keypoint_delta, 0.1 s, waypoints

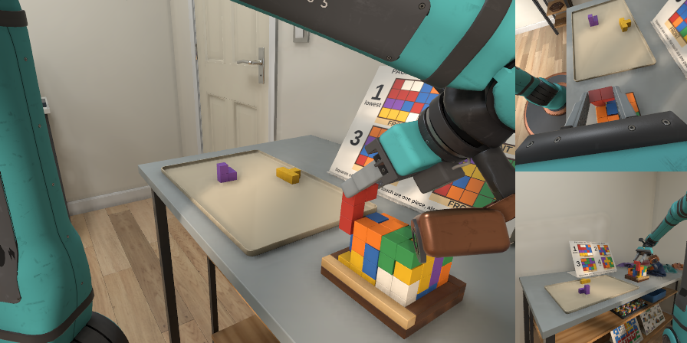R 141 172 414, -38 69 62, 85 0 53, 43. Camera 321, 0 35 94, 100 0 0

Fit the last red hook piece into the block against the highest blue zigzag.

R500513500509500504492500494
